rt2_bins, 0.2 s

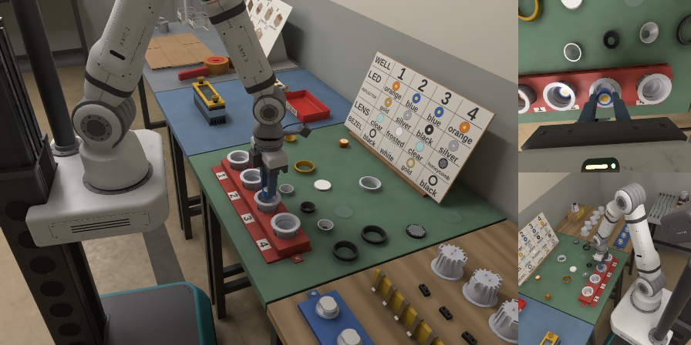R 414 -90 90, 1 0 -100, 19 -98 0, 28. Base. Camera 208 -900 727, 18 80 -58, 98 -22 1

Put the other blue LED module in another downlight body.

0 127 127 119 128 128 128 200 128 128 128
